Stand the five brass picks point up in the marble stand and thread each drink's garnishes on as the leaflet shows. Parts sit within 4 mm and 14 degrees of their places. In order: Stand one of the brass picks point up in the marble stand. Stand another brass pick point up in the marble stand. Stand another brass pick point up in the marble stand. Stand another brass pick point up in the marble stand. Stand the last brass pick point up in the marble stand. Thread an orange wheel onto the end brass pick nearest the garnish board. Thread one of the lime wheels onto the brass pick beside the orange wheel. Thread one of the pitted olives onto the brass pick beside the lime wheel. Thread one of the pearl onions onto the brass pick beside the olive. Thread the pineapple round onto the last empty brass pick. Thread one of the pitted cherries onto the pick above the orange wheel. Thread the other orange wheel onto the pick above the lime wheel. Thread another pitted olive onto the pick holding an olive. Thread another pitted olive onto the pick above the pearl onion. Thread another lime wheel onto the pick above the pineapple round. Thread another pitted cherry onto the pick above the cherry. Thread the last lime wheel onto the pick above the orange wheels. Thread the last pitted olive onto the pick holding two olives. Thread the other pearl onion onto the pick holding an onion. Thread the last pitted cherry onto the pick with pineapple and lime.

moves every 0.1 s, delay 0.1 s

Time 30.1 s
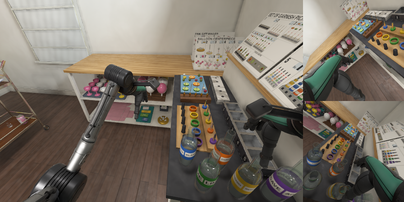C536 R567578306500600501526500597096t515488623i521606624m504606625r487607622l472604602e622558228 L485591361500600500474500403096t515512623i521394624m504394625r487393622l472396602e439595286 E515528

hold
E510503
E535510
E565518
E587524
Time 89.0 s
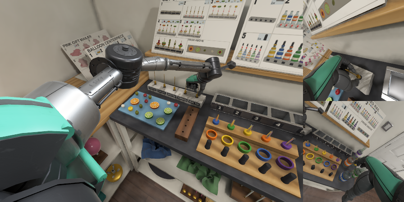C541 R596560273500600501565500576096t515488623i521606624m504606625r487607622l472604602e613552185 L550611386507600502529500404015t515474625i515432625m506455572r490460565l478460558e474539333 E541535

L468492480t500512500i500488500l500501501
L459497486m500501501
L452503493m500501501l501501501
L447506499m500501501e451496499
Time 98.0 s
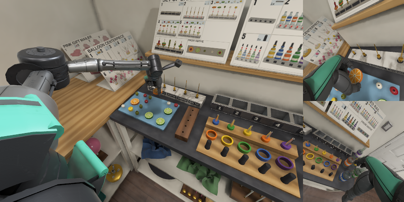C541 R596560273500600501565500576096t515488623i521606624m504606625r487607622l472604602e613552185 L498604396507600502525500403029t515484624i515423625m506456568r490459561l478460555e428536329 E541535

L486468543500496500500
L488474546
L491482542
L495490533501499500500
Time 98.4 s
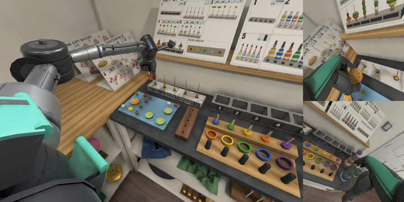C541 R596560273500600501565500576096t515488623i521606624m504606625r487607622l472604602e613552185 L493593414507600501528499404029t515484624i515423625m506456568r490459561l478460555e434533331 E541535

L497496521
L499499509
hold
L500499499
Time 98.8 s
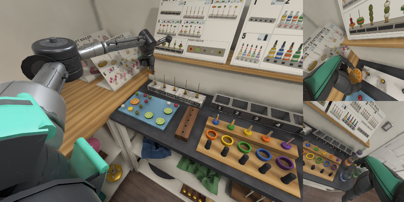C541 R596560273500600501565500576096t515488623i521606624m504606625r487607622l472604602e613552185 L492592419507600502529500404029t515484624i515423625m506456568r490459561l478460555e437533332 E541535

hold
L503500505
L508501513
L511501517
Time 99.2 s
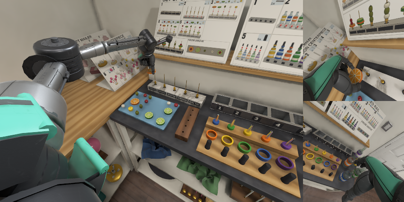C541 R596560273500600501565500576096t515488623i521606624m504606625r487607622l472604602e613552185 L493593422507600502529500404029t515484624i515423625m506456568r490459561l478460555e441534333 E541535

L510501515
L507502511
L504503506
L501504503
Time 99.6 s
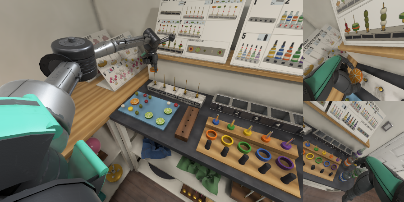C541 R596560273500600501565500576096t515488623i521606624m504606625r487607622l472604602e613552185 L496594427507600502529500404029t515484624i515423625m506456568r490459561l478460555e448535334 E541535

L499505501
L500506500
L501508499
L500512499
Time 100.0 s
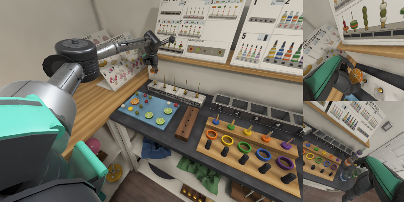C541 R596560273500600501565500576096t515488623i521606624m504606625r487607622l472604602e613552185 L496597427506600502529500404029t515484624i515423625m506456568r490459561l478460555e449536334 E541535

L500518500e503503500
L500523500
L500525500
L499525499
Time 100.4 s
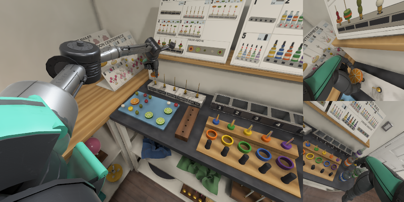C541 R596559273500600501565500576096t515488623i521606624m504606625r487607622l472604602e613552185 L496605427506600502529500404029t515484624i515423625m506456568r490459561l478460555e450538334 E541535

L500522499
L500517500t500498500i500502500
L500512500t501500500i500501500
L500506500t500501500i500499500
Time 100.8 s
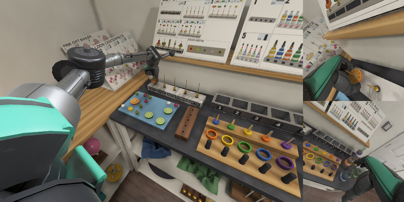C541 R596559273500600501565500576096t515488623i521606624m504606625r487607622l472604602e613552185 L496613427507600502529500404030t515484624i515422625m506456568r490459561l478460555e452542334 E541535

Lt500502500i500498500
L499500500t500502500i500497500
Lt500503500i500497500
Lt500503500m500500502r500500502l500500501
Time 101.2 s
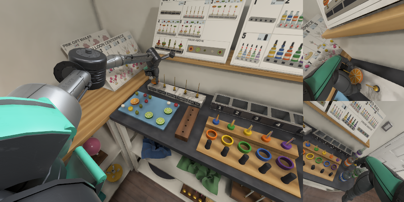C541 R596559273500600501565500576096t515488623i521606624m504606625r487607622l472604602e613552185 L496614427507600502529500404034t515486624i515419625m506456568r490459561l478460555e452542334 E541535

Li500498500m500500504l500500502
L500498500t500502500m500500504
L500491499m500500504r500500502l500500502
L499483498t500496500i500503500r500501504l501501503
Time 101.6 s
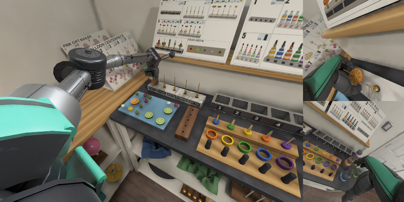C541 R596560273500600501565500576096t515488623i521606624m504606625r487607622l472604602e613552185 L496613426507600502529500404037t515489624i515418625m506457573r490459563l478460557e451542334 E541535

L495480494t500496500r500501503l501501502
L490483488t500495500i500504500m500500498r500500499l501500499
L485487480t500500501i500501500m500500501r500500501l500500501
L483492473t500496500i500504500m500500499r500500499l500500499e463490492
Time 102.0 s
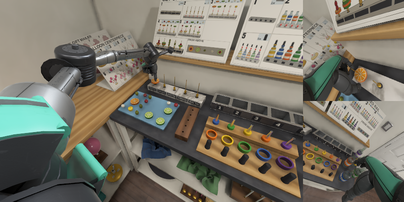C541 R596560273500600501565500576096t515488623i521606624m504606625r487607622l472604602e613552185 L493605422507600502529500404031t515485624i515421625m506457573r490459565l479460558e442538333 E541535

L491498467t500501500i500500501m500500501r500500502l500500501
L503502463t500500499i499500500
L513507458t500501500i500499500l500500501
L519509455
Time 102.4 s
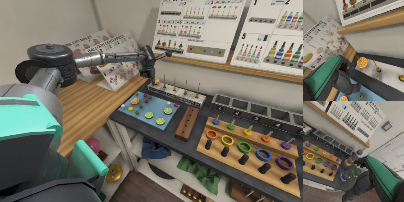C541 R596560273500600501565500576096t515488623i521606624m504606625r487607622l472604602e613552185 L493606407507600503529501404030t515485624i515422625m506457574r490460566l479461559e431536330 E541535

L521510453
L521510452e497499499
L520510452
L520509453
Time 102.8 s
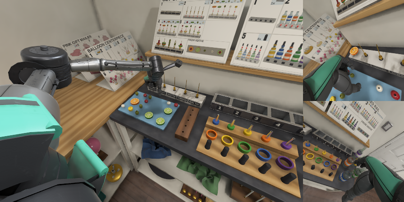C541 R596559273500600501565500576096t515488623i521606624m504606625r487607622l472604602e613552185 L501609387507600503529501404030t515484624i515422625m506457574r490460566l479461560e429536329 E541535

L520509454
L519508457
L515507466
L511504477
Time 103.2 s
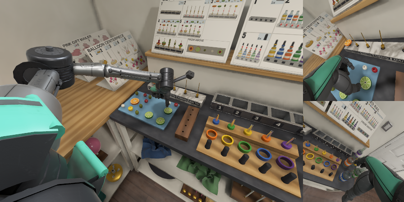C541 R596559273500600501565500576096t515488623i521606624m504606625r487607622l472604602e613552185 L509613370507600503529500404030t515484624i515422625m506457574r490460566l479461560e432538330 E541535

L505503488
hold
hold
L500499500
hold
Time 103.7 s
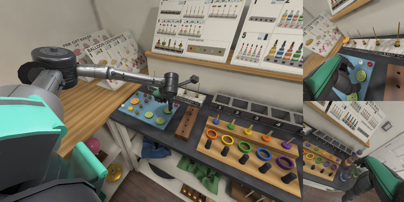C541 R596559273500600501565500576096t515488623i521606624m504606625r487607622l472604602e613552185 L510613367507600502529500404030t515484624i515422625m506457574r490460566l479461560e433538331 E541535

hold
L502508504e506498502
L504516507
L504520507
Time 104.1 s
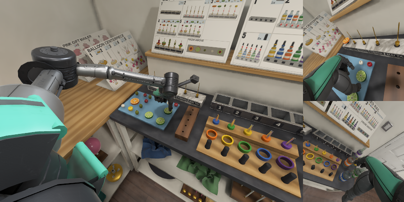C541 R596559273500600501565500576096t515488623i521606624m504606625r487607622l472604602e613552185 L511616368507600502529500404030t515484624i515422625m506457574r490460566l479461560e435538331 E541535

L502520504
L500516502
L500511500t500497500i500503500
L500507499t500495500i500505500
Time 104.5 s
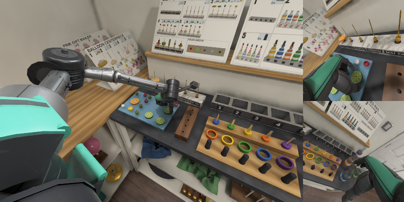C541 R596559273500600501565500576096t515488623i521606624m504606625r487607622l472604602e613552185 L511623370507600502529500404030t515484624i515422625m506457574r490460566l479461560e438540332 E541535

L500504500t500495500i500505500
Lt500495500i500505500
Lt500498500i500502500r500500499
Lt500496499i500504499m500500498r500500497l500500498
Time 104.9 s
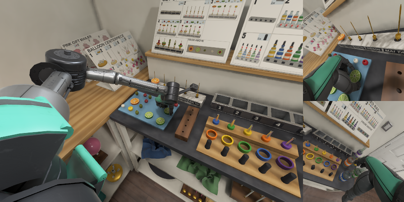C541 R596559273500600501565500576096t515488623i521606624m504606625r487607622l472604602e613552185 L511624370507600502529500404024t515480624i515426625m506457573r490459565l478461559e438541332 E541535

Lt500495499i500506499m500500497
Lm500500497r500500497l501500497
Lm500500497r500500497
L499499500
L499492499m500500498r499499498l500499498
L500482500
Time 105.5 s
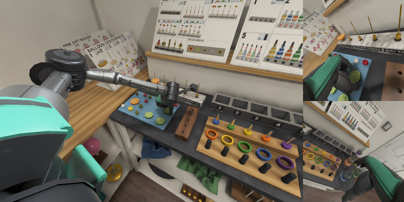C541 R596559273500600501565500576096t515488623i521606624m504606625r487607622l472604602e613552185 L511624369507600502529500404023t515480624i515427625m507457569r490459561l479460556e437541332 E541535

L500472505
L498466511
L495465523e494487498
L494468532
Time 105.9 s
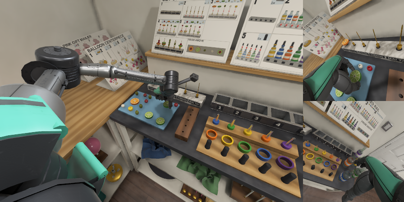C541 R596559273500600501565500576096t515488623i521606624m504606625r487607622l472604602e613552185 L510611375507600502529500404023t515480624i515427625m507457568r490459561l479460555e434537331 E541535

L493470537
L492471539
L493471541
L494473543
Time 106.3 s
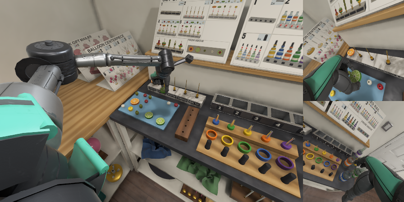C541 R596560273500600501565500576096t515488623i521606624m504606625r487607622l472604602e613552185 L507599391507600502529500404023t515480624i515427625m507457568r490459561l479460555e434534331 E541535

L496479543
L498486542
L499492534
L500496524
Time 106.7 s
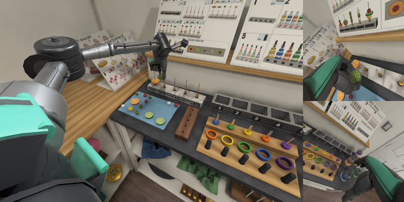C541 R596560273500600501565500576096t515488623i521606624m504606625r487607622l472604602e613552185 L506593408507600501529499404023t515480624i515427625m507457568r490459561l479460555e441533333 E541535

L500498512
hold
hold
hold
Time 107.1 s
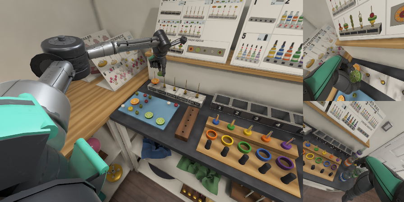C541 R596560273500600501565500576096t515488623i521606624m504606625r487607622l472604602e613552185 L506592411507600502529500404023t515480624i515427625m507457568r490459561l479460555e442533333 E541535

L505501507e509497501
L509501515
L511501516
L508502511
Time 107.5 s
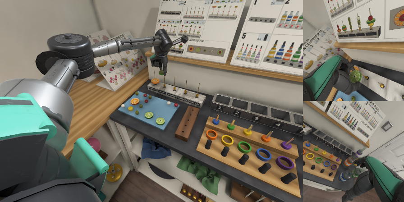C541 R596560273500600501565500576096t515488623i521606624m504606625r487607622l472604602e613552185 L509593415507600502529500404023t515480624i515427625m507457568r490459561l479460555e448533334 E541535

L505503507
L502504504
L500505501
L500505500
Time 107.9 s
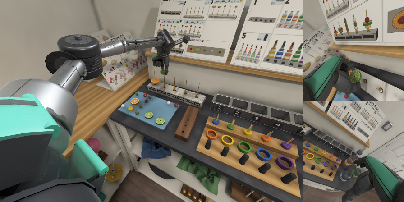C541 R596559273500600501565500576096t515488623i521606624m504606625r487607622l472604602e613552185 L510595417507600502529500404023t515480624i515427625m507457568r490459561l479460555e452534334 E541535

L500507500
L500509500
L500515500
L500520500
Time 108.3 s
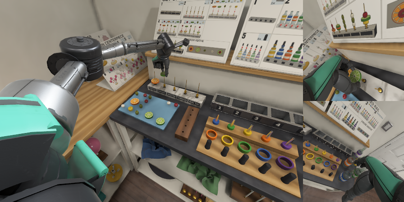C541 R596560273500600501565500576096t515488623i521606624m504606625r487607622l472604602e613552185 L510599417507600502529500404023t515480624i515427625m507457568r490459561l479460555e452535335 E541535

L500525500
L500526500
L500524500
L500520500t500496500i501503500e505505500
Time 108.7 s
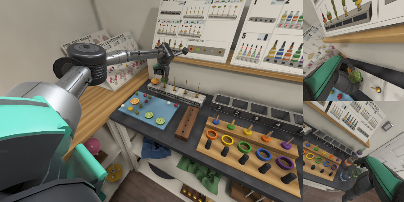C541 R596560273500600501565500576096t515488623i521606624m504606625r487607622l472604602e613552185 L510609417507600502529500404023t515480624i515427625m507457568r490459561l479460555e454540335 E541535

L500515499t500499500i500501500
L500508500t500501500i500499500
Lt500502500i500499500
L500501500t500502500i500498500
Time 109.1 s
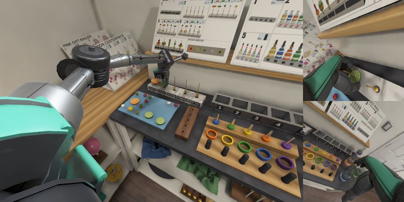C541 R596559273500600501565500576096t515488623i521606624m504606625r487607622l472604602e613552185 L510614417507600502529500404025t515482624i515426625m507457568r490459561l479460555e455541335 E541535

Lt500503500i500498500
Lt500504500i500496500
Lt500502500m500500503r500500502l500500502
Lm500500504
L499498499m500500504r500500503
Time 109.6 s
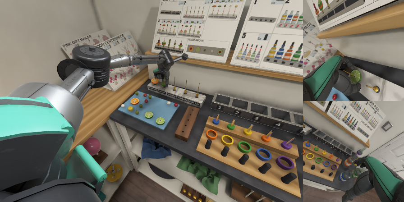C541 R596559273500600501565500576096t515488623i521606624m504606625r487607622l472604602e613552185 L510614417507600502529500404031t514485625i515422625m507457570r490459562l478460556e455541335 E541535

L499492499m500500503l500500502
L499485499t500497500i500503500r500501503l501501503
L497481497t500491500i500508500
L492483492i500509500
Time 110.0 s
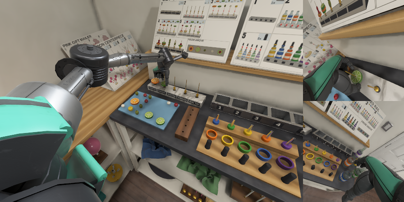C541 R596559273500600501565500576096t515488623i521606624m504606625r487607622l472604602e613552185 L510610417507600502529500404029t515483625i515423625m506457574r490460565l479460559e453539335 E541535

L484487483t501495499i501505499m500500499r500500499l500500499
L476492476t501500500i500502500m500500501r500500501l500501500
L469500473t500497500i500504500r500500501
L466508472r500500501l500500501e459497489
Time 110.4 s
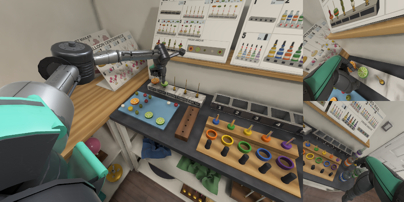C541 R596559273500600501565500576096t515488623i521606624m504606625r487607622l472604602e613552185 L503605410507600503529501404019t515477624i515430625m507457574r490460566l479461559e438537332 E541535

L466515473t500496500
L469517475t500497499i500504499m500500499r500500499l500499499
L474516480t500499500i500501500m500499500r501500500l501500500
L482510487t500498500i500502500m500500499r500500499l501500500
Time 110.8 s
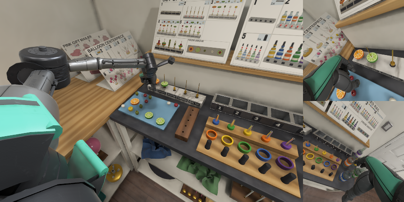C541 R596560273500600501565500576096t515488623i521606624m504606625r487607622l472604602e613552185 L490611399507600503529500404012t515473624i515435625m507457574r490460566l478461559e424538327 E541535

L491505494t500497500i500503500m500500498r500500498l501500498
L497502498t500499500i500499500m499500500r499500500l500501500
Lt500501500r500500501l500500501
Li500498500l500500501
